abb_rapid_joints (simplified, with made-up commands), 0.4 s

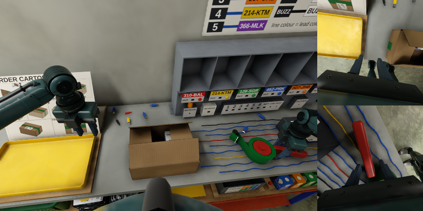R joints 44 48 -50 39 69 -70 89, 475 -539 34, -1 0 -100, -97 25 1, 52. L joints 53 50 -56 109 70 -100 50, 430 239 226, 0 -1 -100, -1 -100 1, 40. Torso joints 487. Base. Head 0 44. Camera 111 0 659, 72 0 -70, 0 -100 0
T_ROB_R: MoveAbsJ [44.2,47.8,-50.3,39.4,68.9,-70.1,89.2], v10, fine, tool0;
T_ROB_R: g_MoveTo 51.6;
T_ROB_L: MoveAbsJ [53.5,50.1,-56.3,109.2,70.2,-100.4,49.8], v10, fine, tool0;
T_ROB_L: g_MoveTo 39.9;
Set_torso [486.9];
Set_base [0.0,0.0,0.0];
Set_head [-0.1,44.1];

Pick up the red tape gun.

T_ROB_R: MoveAbsJ [44.5,45.4,-50.2,35.0,68.5,-68.2,87.2], v50, fine, tool0;
